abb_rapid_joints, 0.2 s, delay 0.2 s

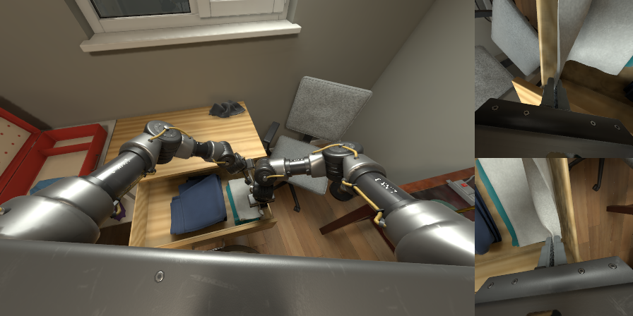R joints 63 9 -110 92 -69 -32 157, 394 -91 131, 7 -6 -100, 28 -96 8, 4. L joints 69 2 -122 68 -23 -24 -17, 584 -33 153, 43 -33 -84, -11 91 -41, 3. Torso joints 828. Base. Head 3 54. Camera 123 4 889, 58 3 -81, 5 -100 0
T_ROB_R: MoveAbsJ [62.6,9.3,-110.1,92.0,-69.3,-32.3,156.9], vmax, fine, tool0;
T_ROB_R: g_MoveTo 3.8;
T_ROB_L: MoveAbsJ [69.2,1.7,-121.9,68.5,-23.0,-24.1,-17.0], vmax, fine, tool0;
T_ROB_L: g_MoveTo 3.2;
Set_torso [828.2];
Set_base [0.0,0.0,0.0];
Set_head [3.0,54.3];

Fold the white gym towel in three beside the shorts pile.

T_ROB_R: MoveAbsJ [60.3,2.2,-111.8,85.1,-72.8,-34.2,160.7], vmax, fine, tool0;
T_ROB_R: g_MoveTo 1.5;
T_ROB_L: MoveAbsJ [67.0,4.6,-124.2,69.9,-18.0,-26.0,-20.0], vmax, fine, tool0;
T_ROB_L: g_MoveTo 4.5;
Set_base [-0.2,0.0,0.0];
Set_head [2.8,54.4];
